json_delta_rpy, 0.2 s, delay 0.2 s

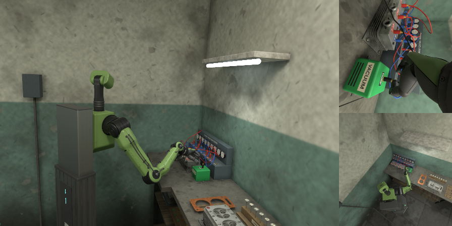R 594 -421 920, 33 -76 -56, 92 39 2, 14, tips 17 26 107, 17 68 108, 6 43 74, -10 40 67. Base. Camera -730 -1160 1513, 78 61 -16, 62 -78 5

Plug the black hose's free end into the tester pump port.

{"arm": {"position": {"x": -8.0, "y": 37.4, "z": -14.4}, "rotation": {"roll": 11.6, "pitch": -2.6, "yaw": -3.9}}}
